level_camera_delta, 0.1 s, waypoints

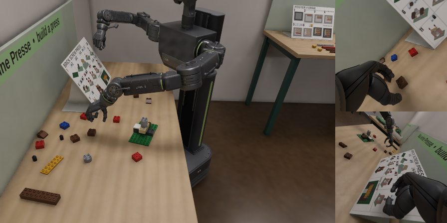R -363 535 1424, 0 100 1, -19 1 -98, 7, tips 15 26 91, 15 54 92, 5 37 63, -9 34 55, -18 33 50. L -263 648 861, 1 100 -2, 100 -1 -5, 40, tips 13 -13 104, 20 -66 105, 5 -65 105, -8 -34 55, -18 -33 50. Base. Camera 737, 4 56 83, 100 -8 0

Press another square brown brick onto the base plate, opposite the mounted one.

R501500500500499500499t500499500i500500500m500500500r500500500l500500500 L474523490501498502501t500500500i500499500m500500500r500500500l500500500 B499500500
